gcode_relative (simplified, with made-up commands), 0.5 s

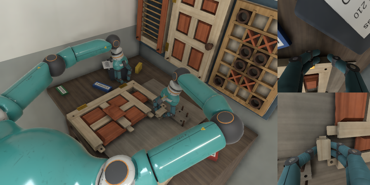R 544 -232 32, 2 23 -97, 39 89 22, 26, tips 0 -22 144, 12 22 146, -12 21 146. L 692 20 38, 10 -27 -96, 91 -37 19, 18, tips 0 18 146, 12 -17 147, -12 -17 147. Base. Camera -165 -346 742, 72 24 -65, 36 -93 6

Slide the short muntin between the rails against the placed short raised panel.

T1 G91 G1 X5.0 Y10.7 Z-0.4 A-0.2 B0.2 C0.4 S11.1
T2 G91 G1 X0.0 Y0.0 Z0.0 A0.0 B0.0 C0.0 S18.2
